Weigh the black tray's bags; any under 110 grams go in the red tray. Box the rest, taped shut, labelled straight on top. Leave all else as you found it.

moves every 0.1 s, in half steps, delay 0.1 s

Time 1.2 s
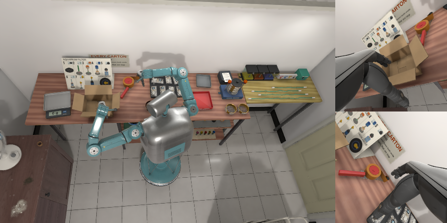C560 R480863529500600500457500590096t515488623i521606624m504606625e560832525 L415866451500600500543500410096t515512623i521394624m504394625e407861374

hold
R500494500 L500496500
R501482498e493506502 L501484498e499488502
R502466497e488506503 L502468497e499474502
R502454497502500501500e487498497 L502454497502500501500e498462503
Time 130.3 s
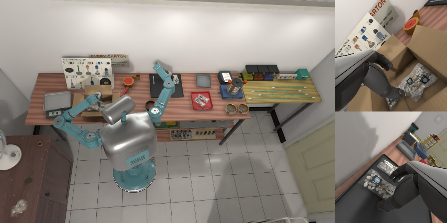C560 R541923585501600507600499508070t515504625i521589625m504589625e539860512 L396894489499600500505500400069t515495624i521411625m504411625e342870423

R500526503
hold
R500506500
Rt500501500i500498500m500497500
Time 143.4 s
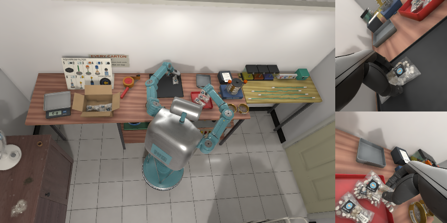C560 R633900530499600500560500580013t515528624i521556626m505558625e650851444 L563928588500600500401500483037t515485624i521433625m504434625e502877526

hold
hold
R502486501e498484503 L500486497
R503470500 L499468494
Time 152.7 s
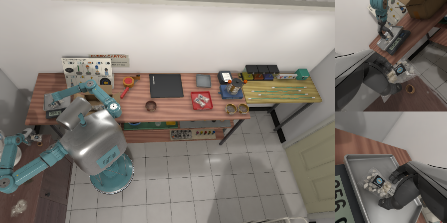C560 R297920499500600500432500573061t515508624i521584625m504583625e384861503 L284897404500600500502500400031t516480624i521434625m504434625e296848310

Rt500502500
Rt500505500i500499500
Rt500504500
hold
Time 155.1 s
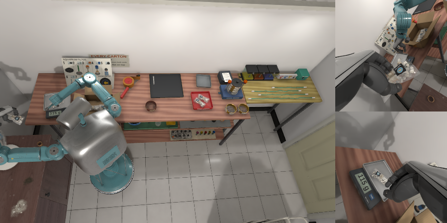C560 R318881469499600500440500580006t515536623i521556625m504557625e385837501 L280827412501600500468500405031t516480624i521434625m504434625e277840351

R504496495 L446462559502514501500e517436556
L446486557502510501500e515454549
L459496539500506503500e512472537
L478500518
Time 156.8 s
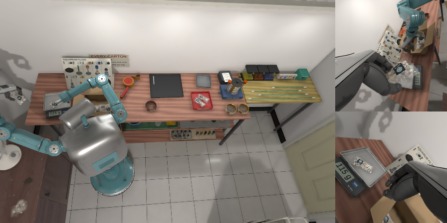C560 R339880480499600500460500592009t515535624i521559626m504559626e412833497 L281820449500600500439500421031t516480624i521434625m504434625e280824388

B488505431
B489505435
B491504441
B492503451
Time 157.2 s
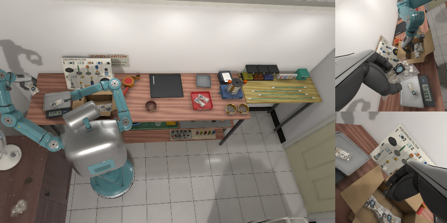C560 R362880487499600500481500598009t515535624i521559626m504559626e436833488 L298820469500600500423500436031t516480624i521434625m504434625e284824410

B494502463
B496502475
B498501489
hold
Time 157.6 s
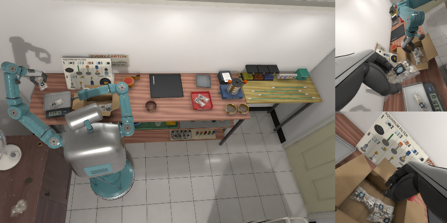C560 R375880489499600500493500600009t515535624i521559626m504559626e449833480 L310820479499600500416499446031t516480624i521434625m504434625e288824422

hold
hold
hold
R500518500 L495518504
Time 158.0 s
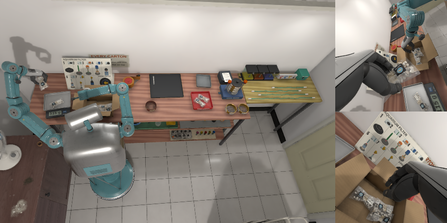C560 R375880489499600500493500600009t515535624i521559626m504559626e449833480 L310820479500600500416500446031t516480624i521434625m504434625e288824422

R498540499 L490538510
R497566498 L482562516
R498584499 L478580521
R498590499 L476592524
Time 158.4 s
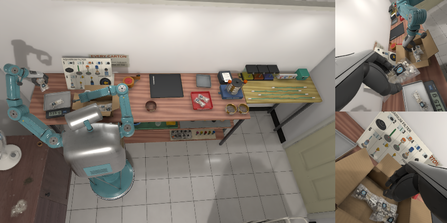C560 R375890488500600500494500600009t515535624i521559626m504559626e448837481 L307830482499600500416499446031t516480624i521434625m504434625e285829422

R498588499e494542505 L475596526
R500586500e495540504 L473596525
R500582500e493542502 L473596525
R501572498 L475596526
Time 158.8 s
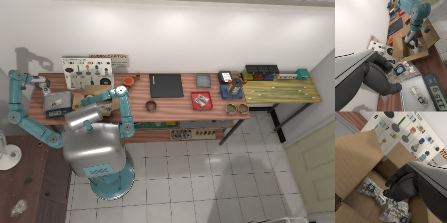C560 R375906488500600500494500600009t515535624i521559626m504559626e447847482 L302848486500600500416500446031t516480624i521434625m504434625e281840419

R500560500 L475598526e490536490
R500544500 L475596526
R500532500 L473596525
R500518500 L473598525
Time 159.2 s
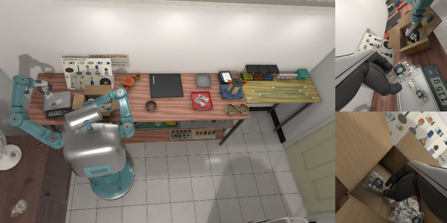C560 R375920488500600500494500600009t515535624i521559626m504559626e446855482 L296871493500600500416500446031t516480624i521434625m504434625e279849418

R500506500 L473596525
L476592524
L477584523
L484566518
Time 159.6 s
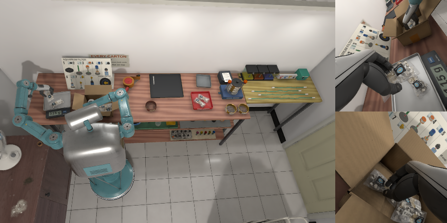C560 R375922488499600500494500600009t515535624i521559626m504559626e445856482 L290892498500600500416500446031t516480624i521434625m504434625e279857419

Rt500498500i500502500m500502500 L489546511
Rt500493500i500508500m500507500 L494522505
Rt500487500i500513500m500513500
Rt500483500i500516500m500516500
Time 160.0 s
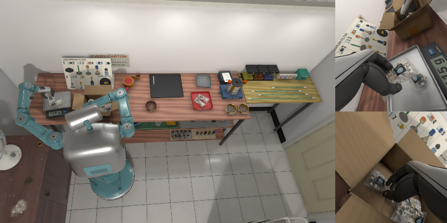C560 R375922488499600500493500600017t515531625i521563626m504563626e445856482 L288900500500600500416500446031t516480624i521434625m504434625e281861422

Rt500483500i500516500m500517500
Ri500513500
Ri500510499
Ri500507499
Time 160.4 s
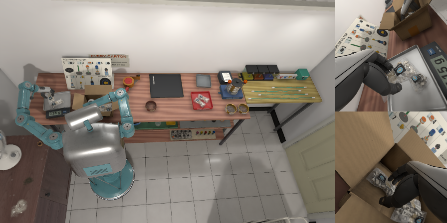C560 R375921488499600500493500600053t515513625i521581626m504581626e445856482 L288900500500600500416500446031t516480624i521434625m504434625e281861422

hold
Ri500499500m500500499
Ri500497501
hold
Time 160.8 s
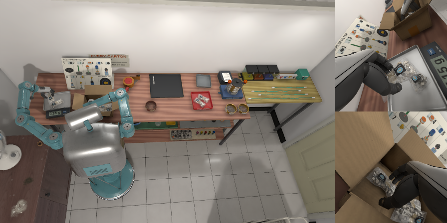C560 R375921488499600500494500600056t515512625i521585625m504581625e445856482 L288900500500600500416500446031t516480624i521434625m504434625e281861422

Ri500498500m500501500
hold
hold
R500484500 L500518500e498500499
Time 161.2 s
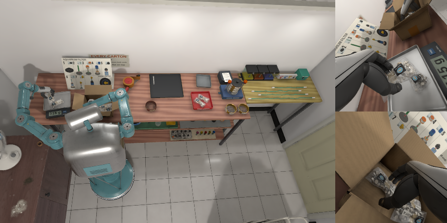C560 R375922488499600500494500600056t515512625i521582625m504582625e446856482 L288900500500600500416500446031t516480624i521434625m504434625e281861422

R500462500 L502536501
R500438500 L500552500
R501422498 L500560500
R500414500e502448497 L500558500
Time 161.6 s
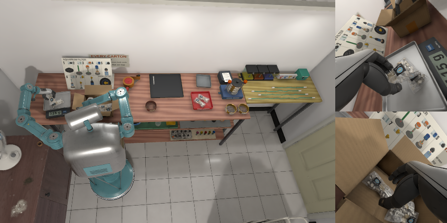C560 R375912488499600500493500600056t515512625i521582625m504582625e446852483 L288908500500600500416500446031t516480624i521434625m504434625e281863421

R500418500e505450496 L500550500
R500434500e505462496 L500542500
R500456500e502474497 L500532500
R500478500 L500518500t500498500i500498500m500497500
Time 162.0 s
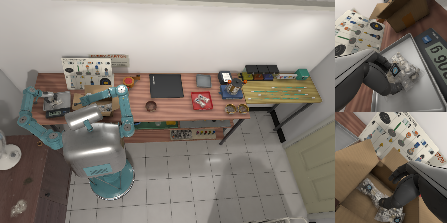C560 R375896488499600500493500600056t515512625i521582625m504582625e448843482 L288918500500600500416500446030t516479624i521435625m504434625e282868421

Lt500505501i500488501m500489501
R500498500 Lt500510501i500482501m500483501
Lt500510500i500484500m500485500
Lt500508499i500488499m500492499
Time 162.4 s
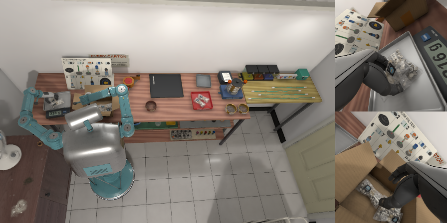C560 R375895488499600500493500600056t515512625i521582625m504582625e448841482 L288920500500600500416500446049t515486625i521422626m504421626e282869421

Lt500503500i501492499
Lt500501500
hold
Li500499500
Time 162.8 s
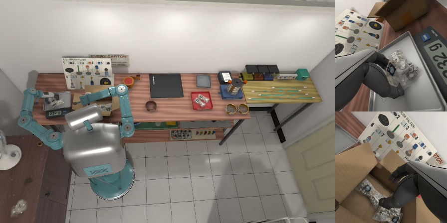C560 R375895488499600500494500600056t515512625i521582625m504582625e448841482 L288920500500600500416500446062t515491624i521412625m504416625e282869421

Li500501500
Li500502500
hold
Li500503500
Lt500494500i500506500m500505500
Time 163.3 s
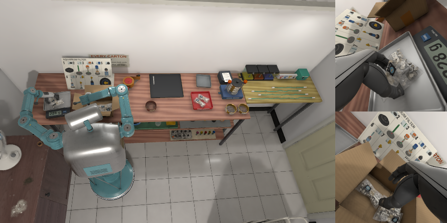C560 R375895488499600500494500600056t515512625i521582625m504582625e448841482 L288920500500600500416500446061t515491624i521413625m504416625e282869421

L498500503t500489500i500512500m500511500
L496490505t500488500i500513500m500512500
L499472504t500489500i500512500m500511500
L502454501t500490500i500511500m500511500
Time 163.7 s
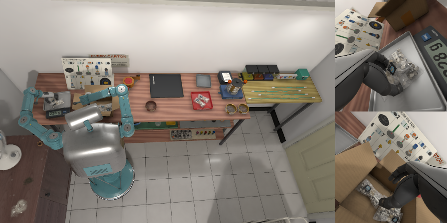C560 R375895488499600500494500600056t515512625i521582625m504582625e448841482 L288919500500600500416500446042t515482624i521424625m504425625e282868422

L501442498t500490500i500511500m500512500
L500440500t500495500i500512500m500511500
L500448500t500494498i500502499m500502499
L500464500t501488497i499505498m500504498
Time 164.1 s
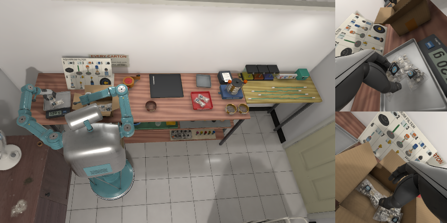C560 R375895488499600500494500600056t515512625i521582625m504582625e448841482 L288908501500600500416500446028t515478625i521435626m504436626e282864422

L498482499t501486497i499505498
hold
L500500500
hold
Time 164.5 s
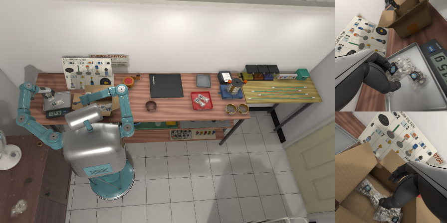C560 R375895488499600500494500600056t515512625i521582625m504582625e448841482 L288904501500600500416500446023t516474624i521436625m504436625e281862422

hold
hold
hold
L513484503e498486499
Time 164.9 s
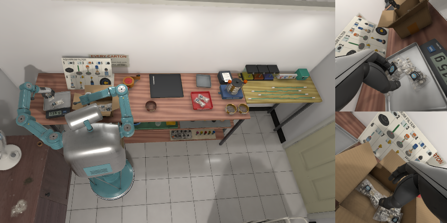C560 R375895488499600500494500600056t515512625i521582625m504582625e448841482 L288904501500600500416500446020t516472624i521438625m504437625e281862422

L528464504
L545440507
L557426509t500493499
L565416510
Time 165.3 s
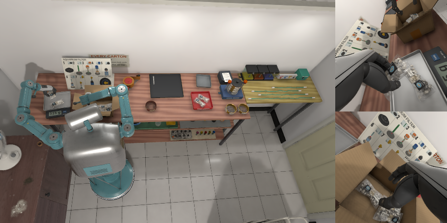C560 R375895488500600500494500600056t515512625i521582625m504582625e448841482 L295895502499600500416500446020t516472624i521438625m504437625e281859422

L568414510
L570412511
R497500500500498500500t500497500i500503500m500503500 L570412511
R488494503500494500500t500493500i500507500m500507500 L568412510e525454530
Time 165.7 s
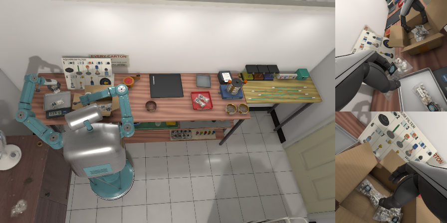C560 R375895488500600500494500600056t515512625i521582625m504582625e448841482 L307879504499600500416499446020t516472624i521438625m504437625e284853427

R471488505500490500500 L568412510e529448531
R451480508503484500500 L569412508
R436474511503478500500 L568414510
R425470512502474501500 L568414510
